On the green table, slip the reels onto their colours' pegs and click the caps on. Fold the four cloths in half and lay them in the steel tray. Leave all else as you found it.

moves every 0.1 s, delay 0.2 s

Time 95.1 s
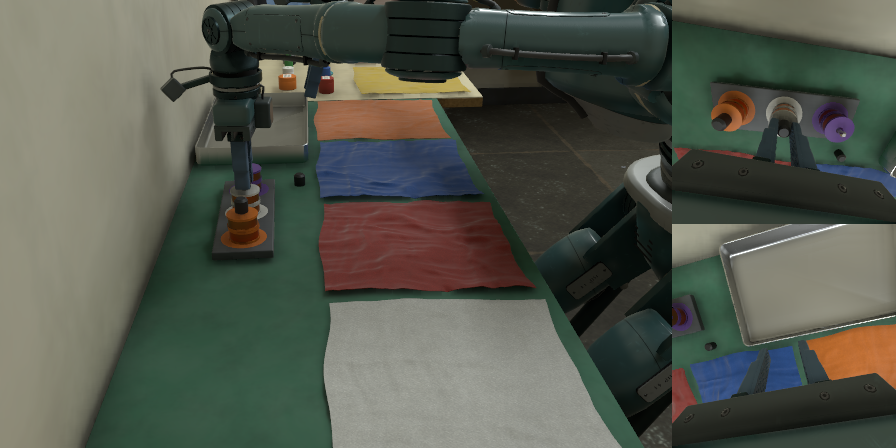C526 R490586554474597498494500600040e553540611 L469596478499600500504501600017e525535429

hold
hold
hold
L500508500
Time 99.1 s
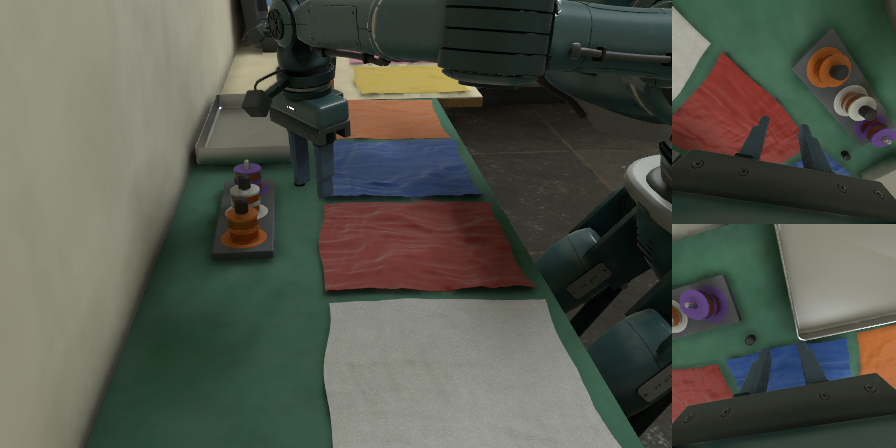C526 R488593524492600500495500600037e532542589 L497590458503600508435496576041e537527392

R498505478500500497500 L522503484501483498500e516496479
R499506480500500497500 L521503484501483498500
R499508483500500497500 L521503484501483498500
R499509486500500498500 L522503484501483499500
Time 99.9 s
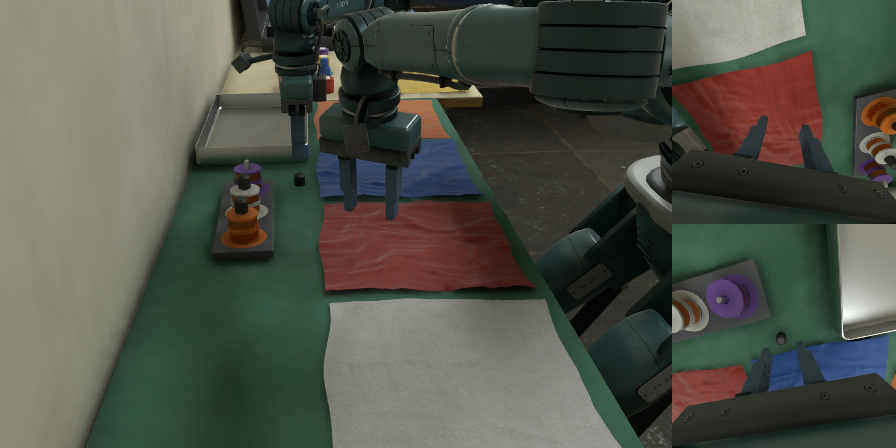C526 R487600511500600500495500600034e525545575 L515593445502599513407497536047e552528374

R500513499 L519503486501485499500
R500513500 L517503488501486499500
R500511500 L515502489501488499500
R500509500 L513502490500490499503
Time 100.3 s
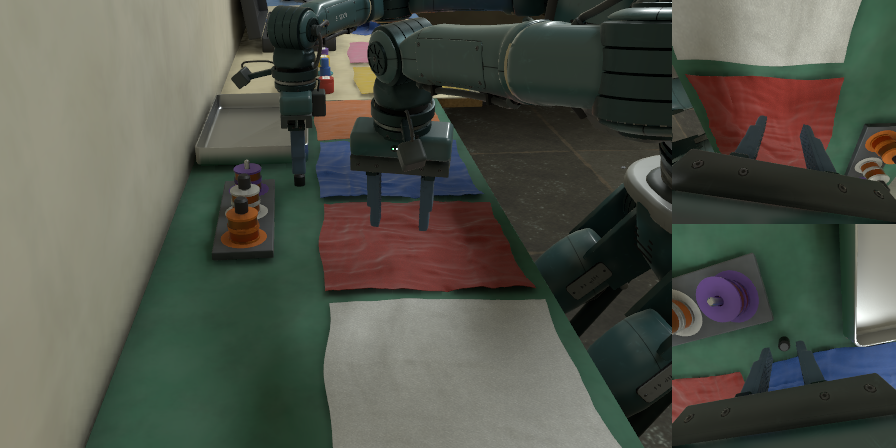C526 R487605510500600500495500600034e525548575 L523594439500599516401498514047e561530367

R500508500 L511502491500491499500
R500507500 L510502492500492499500
R500506500 L508501494501494499500
R500505500 L507501495501495499500
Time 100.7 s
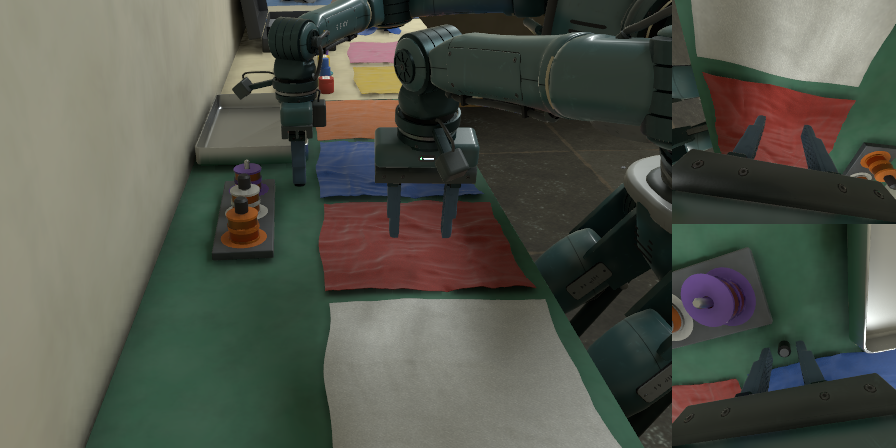C526 R487609510500600500495500600034e526550575 L528595436499599516400499500050e568531363

R500503500 L504500497
R500502500 L503500498500498500500
L501500499
hold
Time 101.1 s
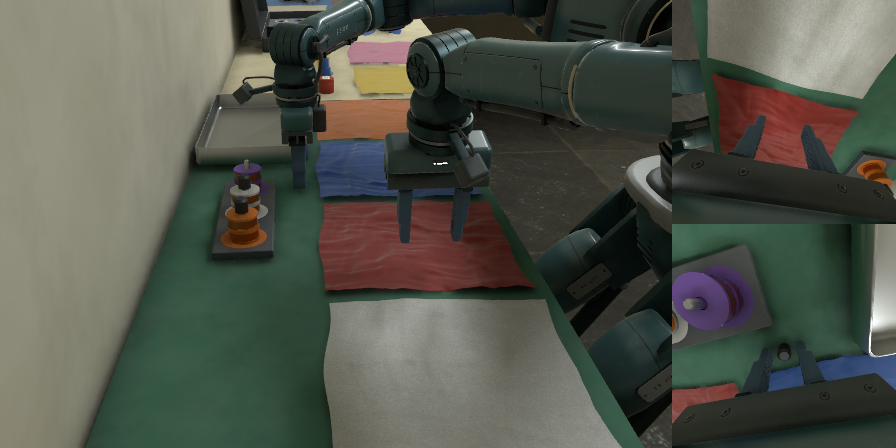C526 R487610510500600500495500600034e526550574 L530595434499598517400500495050e571532362

hold
R500500500500500500466
hold
hold
hold
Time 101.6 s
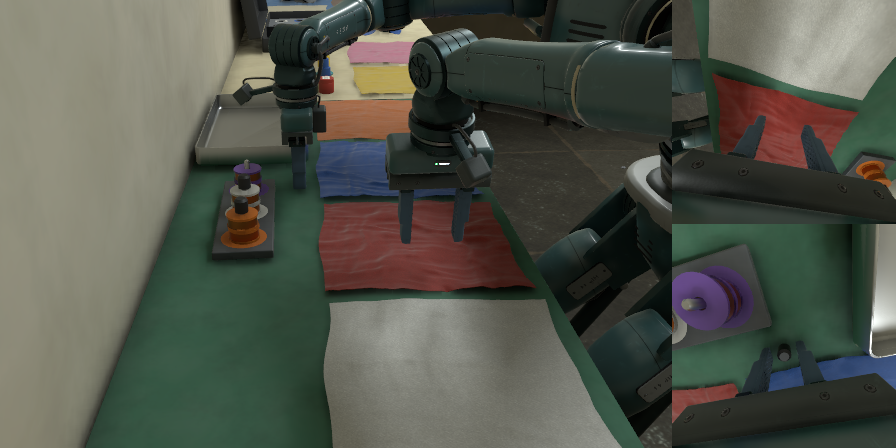C526 R487610510500600500495500600025e526550574 L530595434499598517400500495050e571532362

hold
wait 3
R500497500
R500494500
R500488500
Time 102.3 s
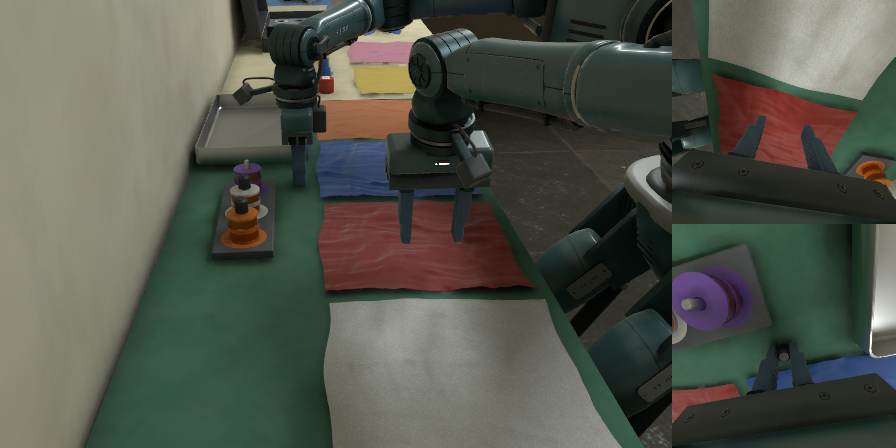C526 R487610510500600500495500600017e526550574 L530595434499598517400500495050e571532362

R500483500
R500476500
R499471500
R497467499
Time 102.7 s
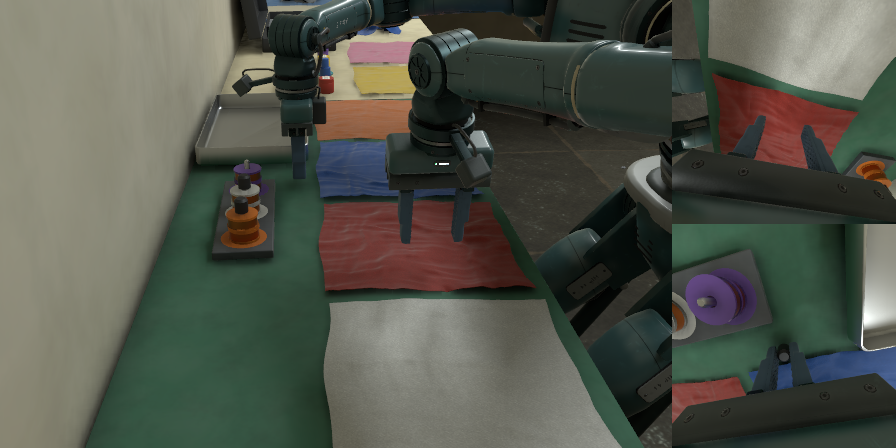C526 R487603510500600500495500600017e525547575 L530595434499598517400500495050e571532362

R494468496
R487475491
R480484486
R475492483
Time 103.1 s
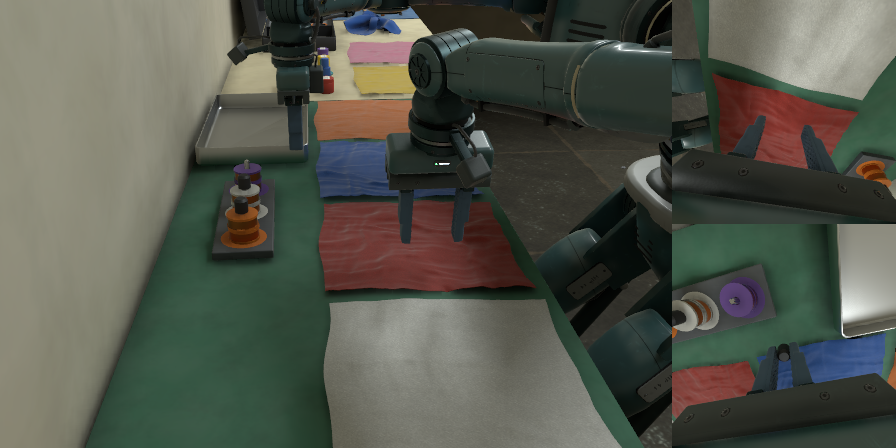C526 R485591509500600500495500600017e524541572 L530595434499598517400500495050e571532362

R473497483
R474500484
R477501485501500501500
R483503488
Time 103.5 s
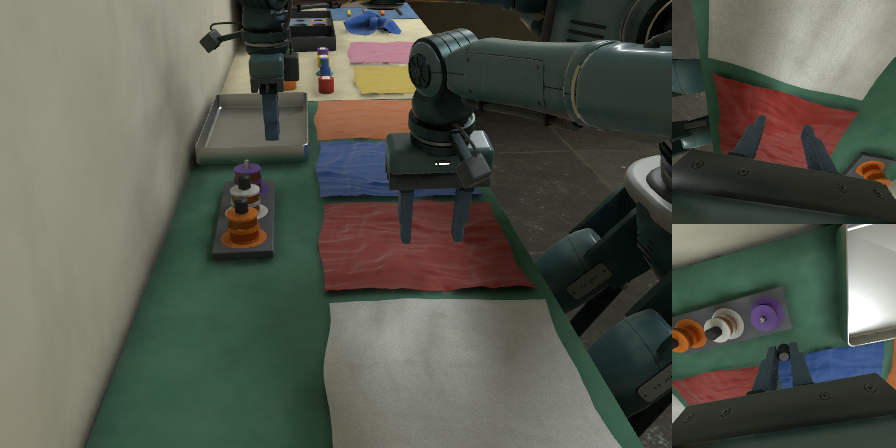C526 R475588502501600500495500600017e521539559 L530595434499598517400500495050e571532362

R488505492
R493508497
R497510499
R499509500
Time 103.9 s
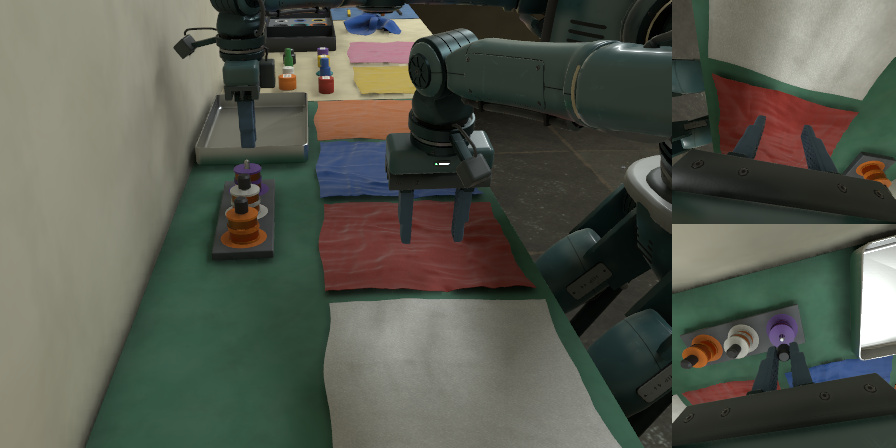C526 R468590498500600501495499600017e520540551 L530595434499598517400500495050e571532362

R500505500
R500502500
hold
hold
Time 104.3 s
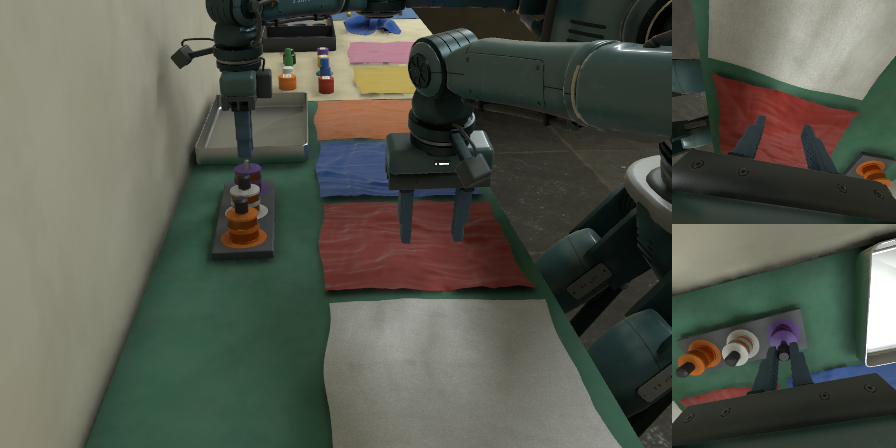C526 R468593497500600501495499600017e520541551 L530595434499598517400500495050e571532362

hold
R500501500
R501503500499500500500
R501504500
R500504500
R500504499
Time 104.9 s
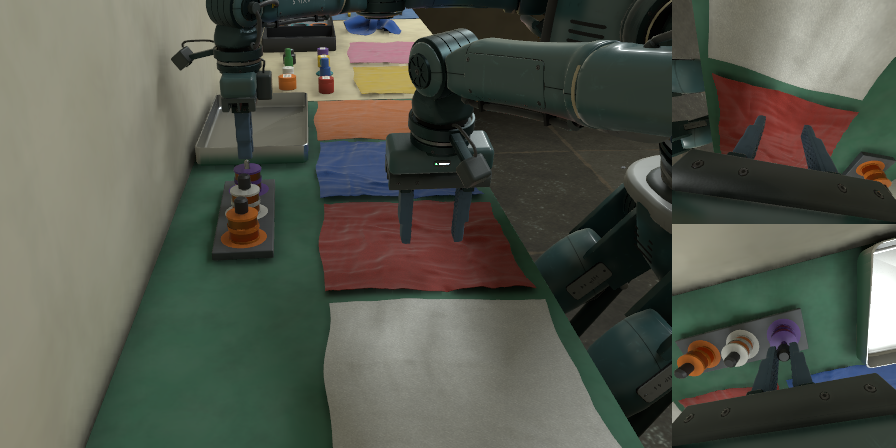C526 R468594498500600500495500600017e520542552 L530595434499598517400500495050e571532362

R500504499
R500504500
R500504500
R500504500
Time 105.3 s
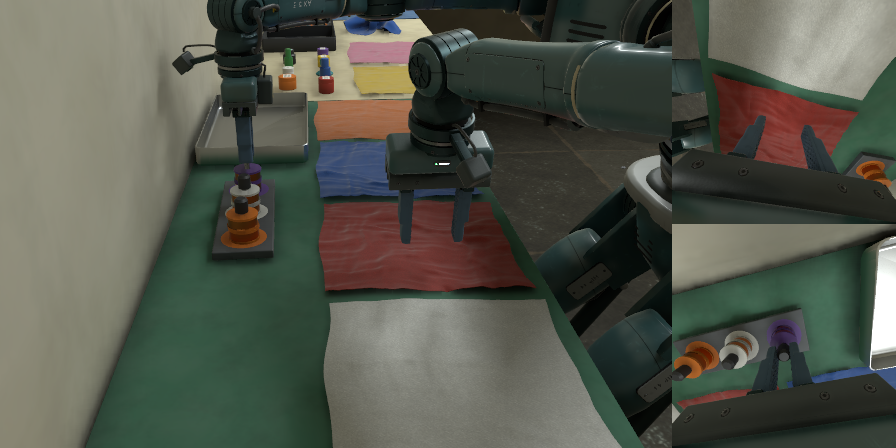C526 R468595497500600500495500600017e520542552 L530595434499598517400500495050e571532362

R500504500
hold
hold
R500503500
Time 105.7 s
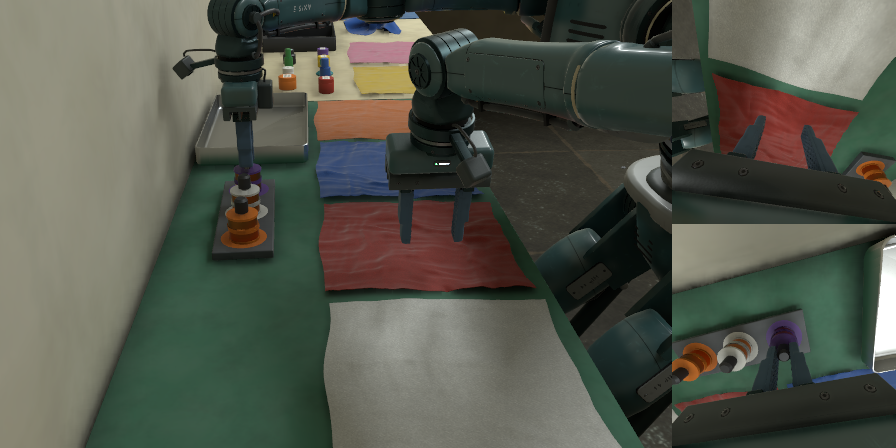C526 R468597497500600500495500600017e520543552 L530595434499598517400500495050e571532362

R500505500
R500507500
R500508500
R500510500
R500511500
R500513500
hold
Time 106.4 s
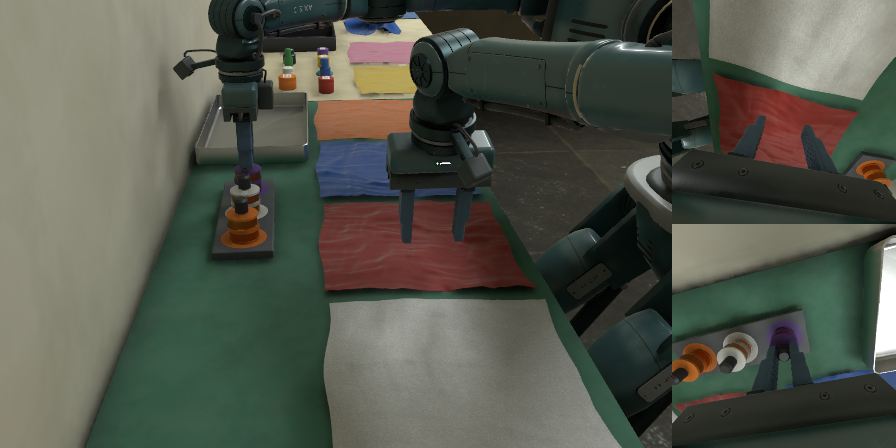C526 R468597497499600500495500600017e520543552 L530595434499598517400499495050e571532362

R500513500
hold
hold
hold
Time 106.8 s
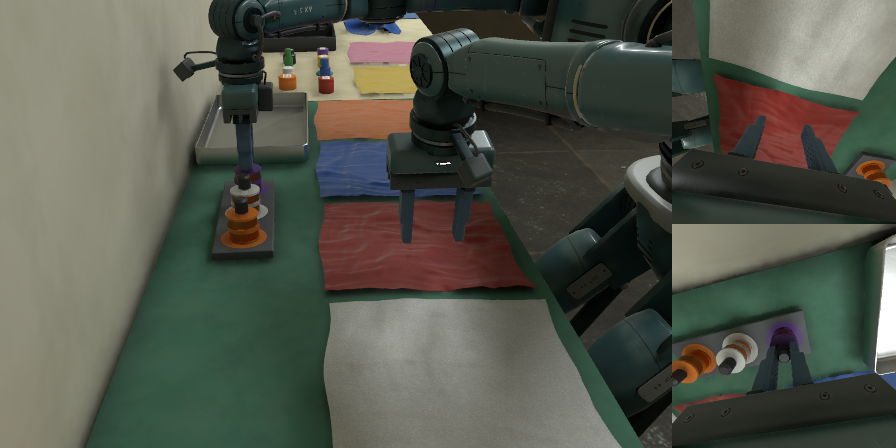C526 R468598497499600500495500600017e520544552 L530595434499598517400500495050e571532362

R501508500
R501505500500500498500
R501503500
R501501500500500499510
R501500500500500500509
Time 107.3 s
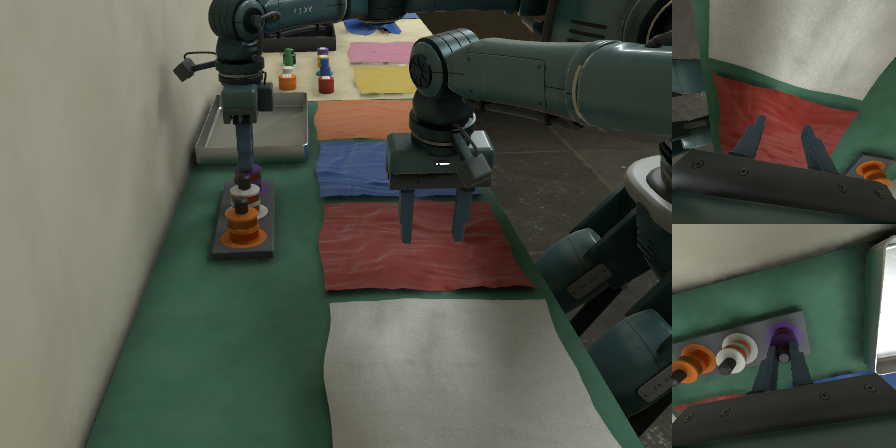C526 R468598497500600500495500600017e520544551 L530595434499598517400500495050e571532362

hold
hold
hold
R500495500
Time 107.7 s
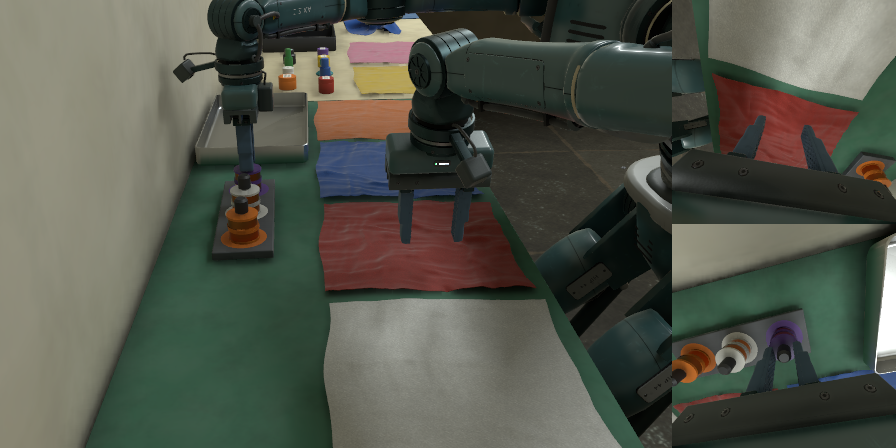C526 R468598497500600500495500600026e520544552 L530595434499598517400500495050e571532362

R500491500
R500488500
R500489500
R500491500
R500495500
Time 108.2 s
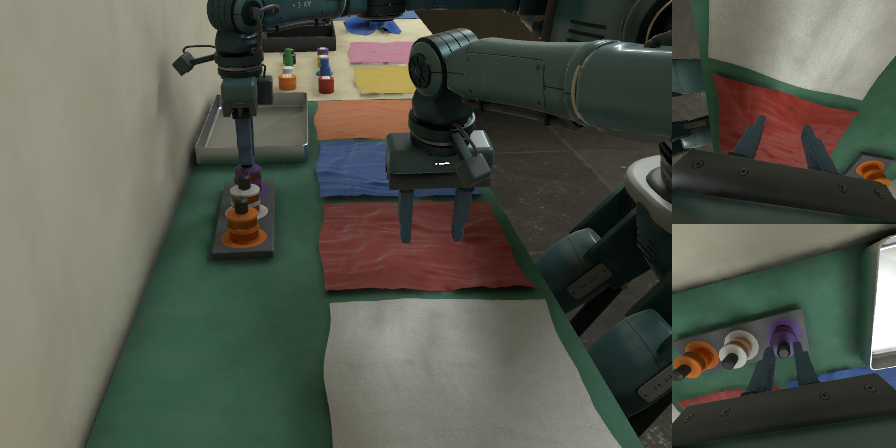C526 R468593497500600500495500600026e520541552 L530595434499598517400500495050e571532362

R499498500
hold
R500500500500500500474
hold
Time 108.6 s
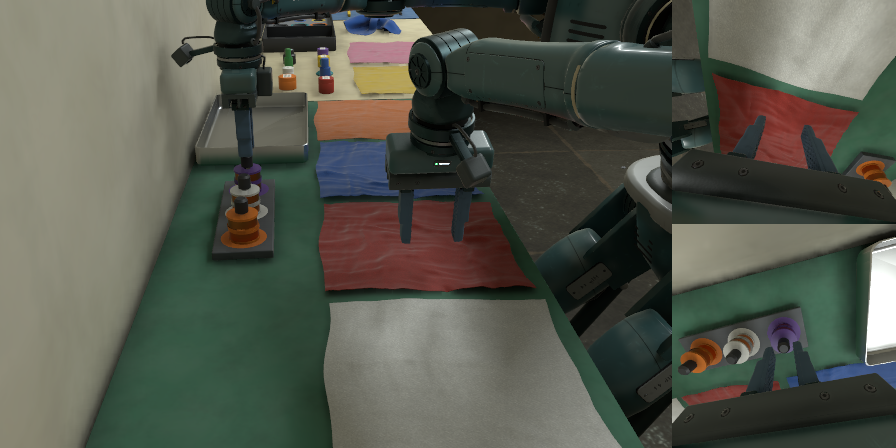C526 R468592497500600500495500600026e520541552 L530595434499598517400500495050e571532362

hold
hold
hold
R500500500
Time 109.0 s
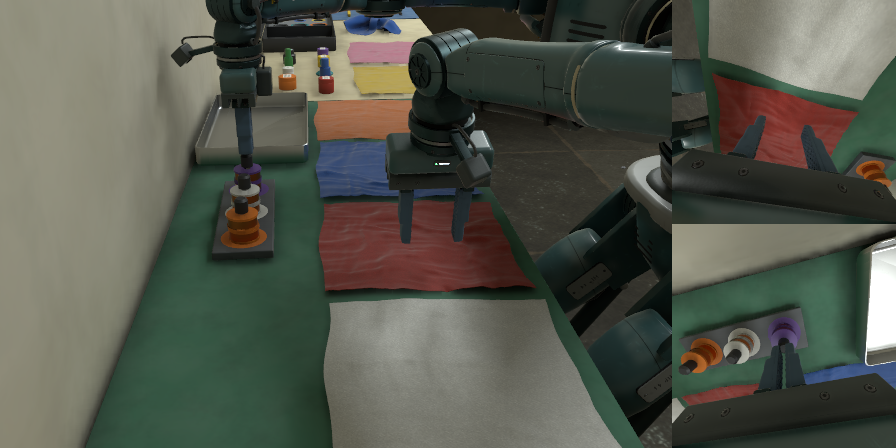C526 R468592497500600500495500600000e520541552 L530595434499598517400500495050e571532362

R500501500
R500502500
R500504500
R500504500
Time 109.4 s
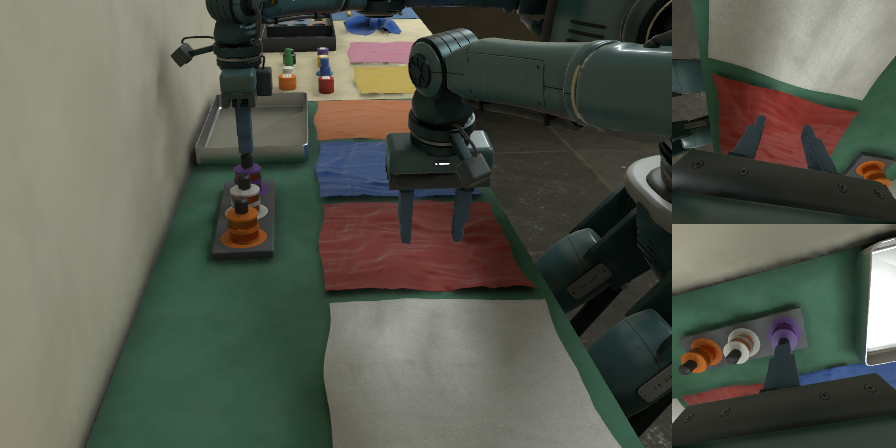C526 R468592497500600500495500600000e520541552 L530595434499598517400500495050e571532362

R500505500
R500506500
R500508500
R500510500
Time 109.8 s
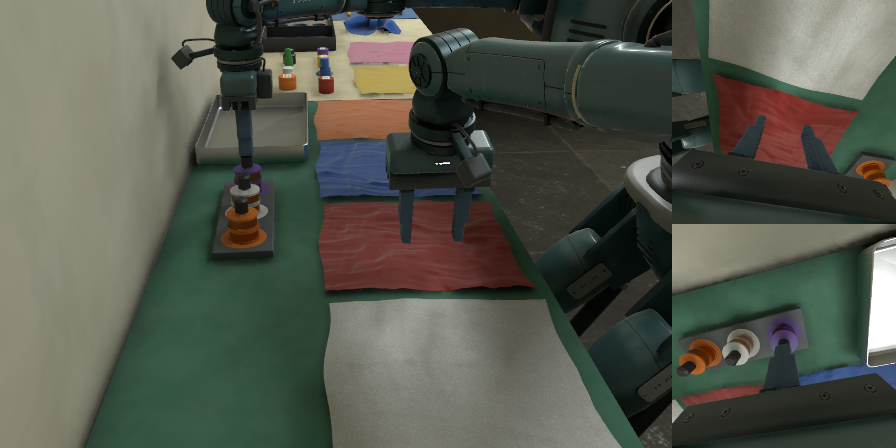C526 R468593497500600500495500600000e520541552 L530595434499598517400500495050e571532362

R500512500
R500514500
R500515500
R500517500
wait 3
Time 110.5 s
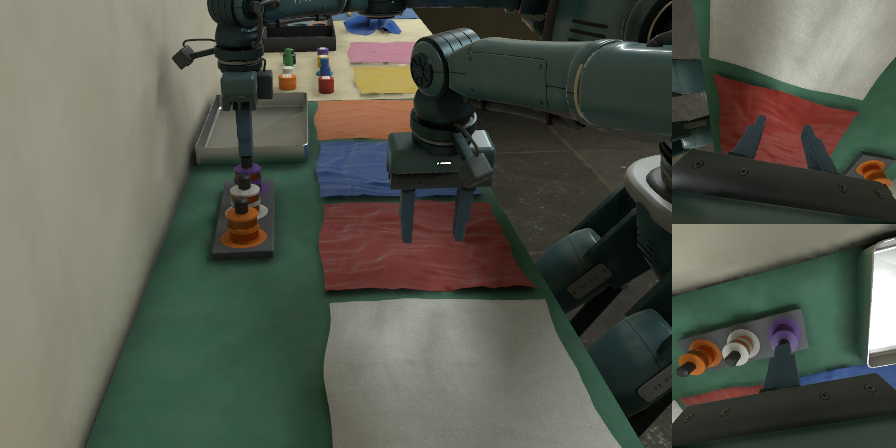C526 R468593498499600500495500600000e520541552 L530595434499598517400499495050e571532362

hold
R500513500
R500510500
R500506500
R500502500
R500499500
R500498500499500500528
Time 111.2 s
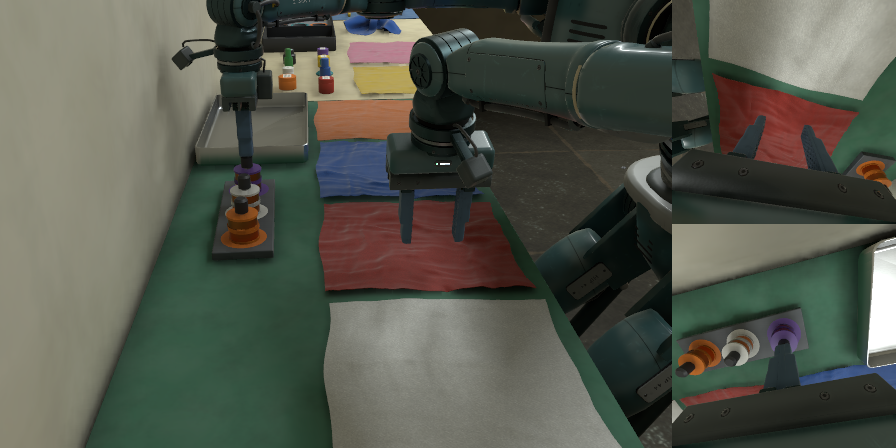C526 R468593498500600500495500600000e520541552 L530595434499598517400500495050e571532362

R500497500
R500498500500500500500
hold
hold
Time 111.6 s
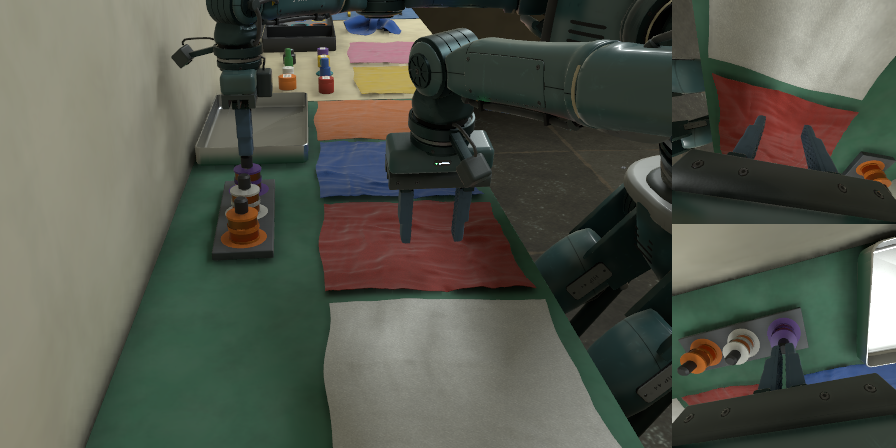C526 R468592498500600499495501600016e520541552 L530595434499598517400500495050e571532362

hold
R500501500
R500503500
R500505500
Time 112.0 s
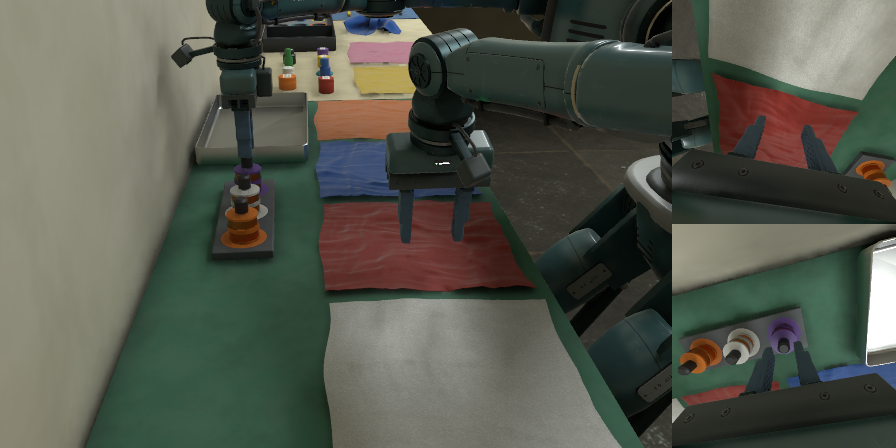C526 R468592498500600500495500600028e520541552 L530595434499598517400500495050e571532362

R500507500
R500508500
R500507500
R500505500
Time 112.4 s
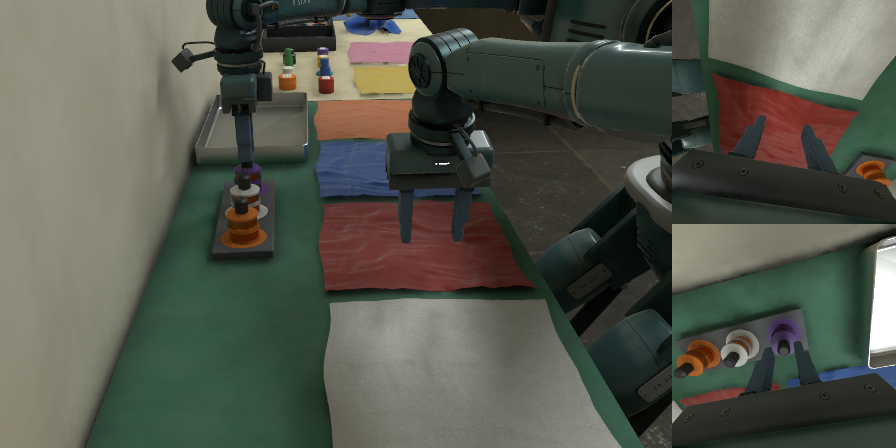C526 R468595498500600500495500600028e520542552 L530595434499598517400500495050e571532362

hold
R500501500
R500500500500500500472
hold
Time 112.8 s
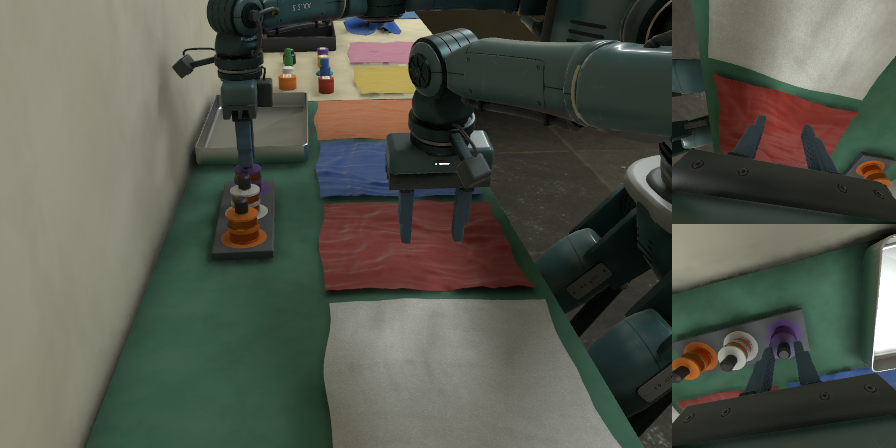C526 R468596498500600500495500600028e520543552 L530595434499598517400500495050e571532362

hold
hold
hold
hold
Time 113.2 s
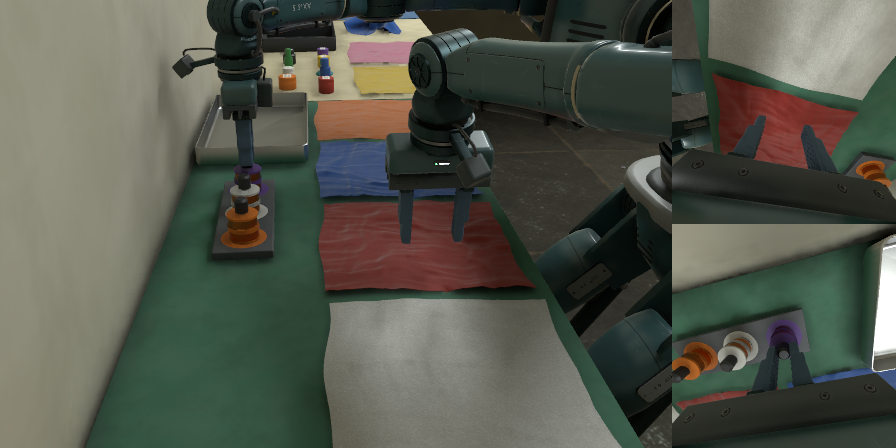C526 R468596498500600500495500600017e520543552 L530595434499598517400500495050e571532362

hold
R500499500
hold
hold
hold
hold
hold
R500499500500500500517
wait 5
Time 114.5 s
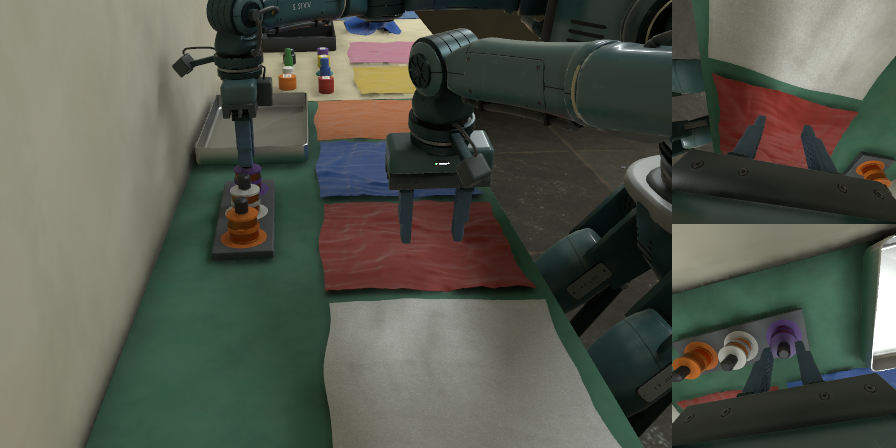C526 R468596498500600500495500600034e520543552 L530595434499598517400500495050e571532362

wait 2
R500497500
R500493500
R500487500
R501483499
R503481499500502500500
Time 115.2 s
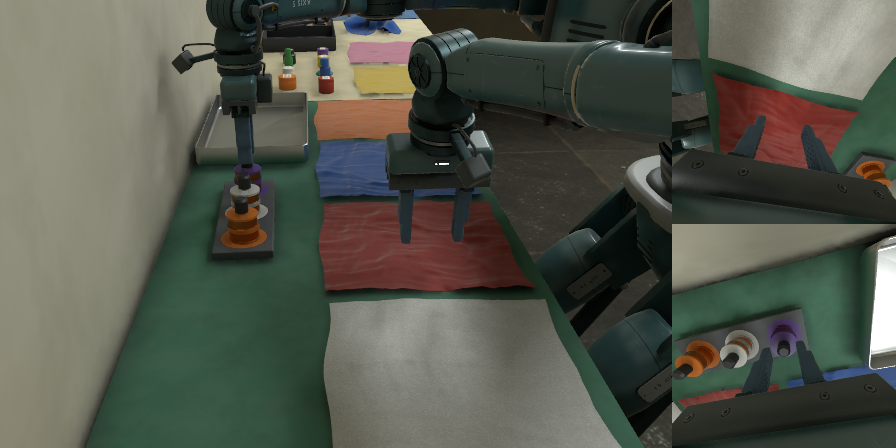C526 R468593498500600500495500600034e520541552 L530595434499598517400500495050e571532362

R507482498500505499503
R513490498499510499500
R519498496499514499500
R523504495499517498500
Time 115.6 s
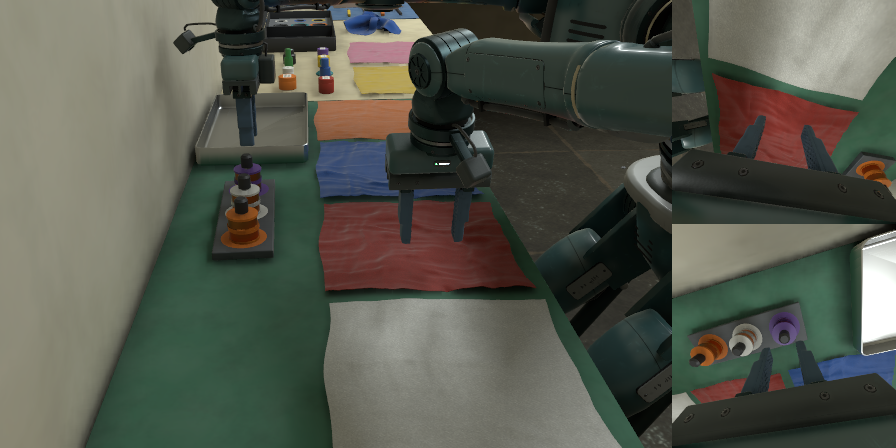C526 R471586497501600499502501600037e520538553 L530595434499598517400500495050e571532362

R523504494498517498500
R523504495498517498500
R523504495499517498503
R524505495499518498500
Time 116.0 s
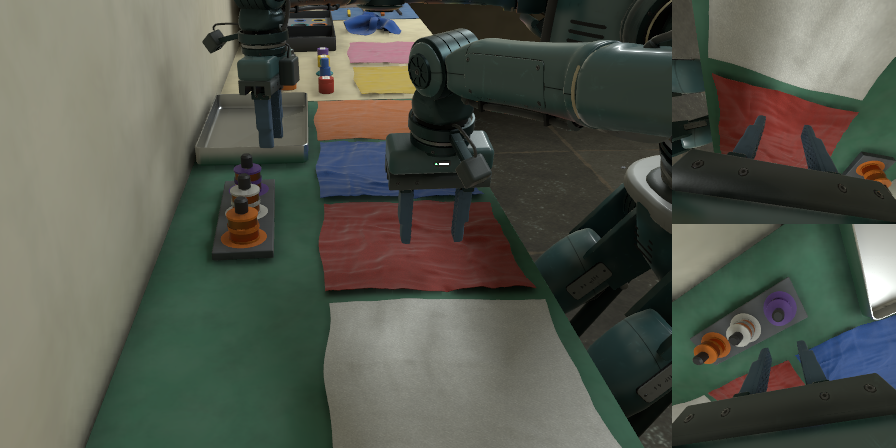C526 R480588495503600496526503596037e521540559 L530595434499598517400500495050e571532362

R524504494499517498500
R523504495498517498500
R523504494498517498500e502501509
R523505495499518498500
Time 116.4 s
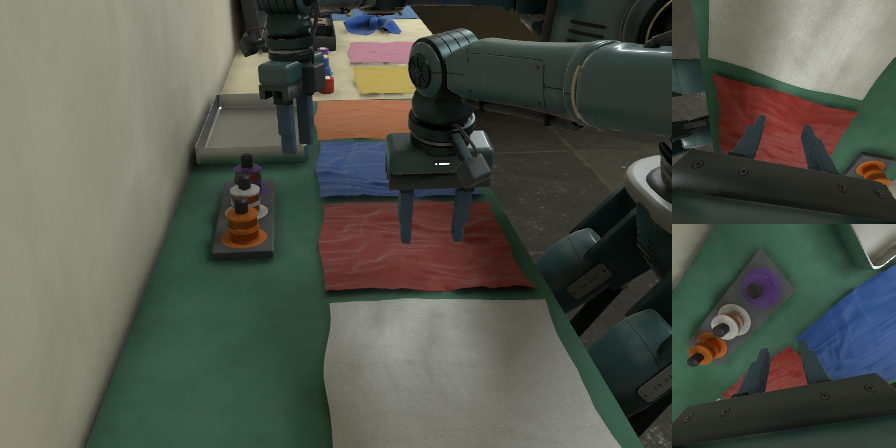C526 R491590492504600493552504585040e521542563 L530595434499598517400500495050e571532362

R523504495499518498503
R523504495498517498500
R523504495498517498500
R522504494499517498500
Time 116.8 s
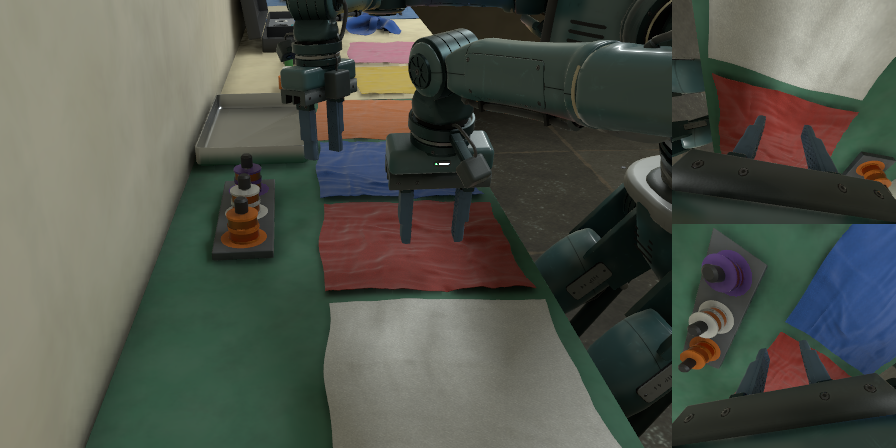C526 R500591490504599491570504572043e522543567 L530595434499598517400500495050e571532362

R522504494499518498503
R523504495499518498500
R523504495499517498500
R522504494499517498500
